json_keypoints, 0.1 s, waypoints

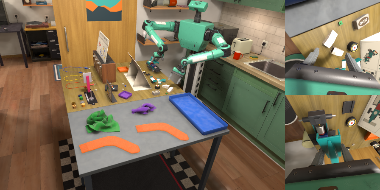R 531 -166 139, -6 -54 -84, 96 -27 11, 49. L 693 220 96, 29 -21 -93, 55 -76 34, 79. Base. Camera 2180 1169 954, -64 -57 -51, -69 72 6
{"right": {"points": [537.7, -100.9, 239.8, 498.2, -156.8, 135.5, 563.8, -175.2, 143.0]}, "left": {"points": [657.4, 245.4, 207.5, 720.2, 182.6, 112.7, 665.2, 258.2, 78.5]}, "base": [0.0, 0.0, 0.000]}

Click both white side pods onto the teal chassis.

{"right": {"points": [513.1, -109.5, 197.8, 473.2, -162.4, 93.6, 527.2, -184.3, 100.5]}, "left": {"points": [673.0, 259.8, 205.0, 736.1, 199.0, 109.1, 664.9, 259.8, 75.3]}, "base": [0.0, -0.3, 0.001]}
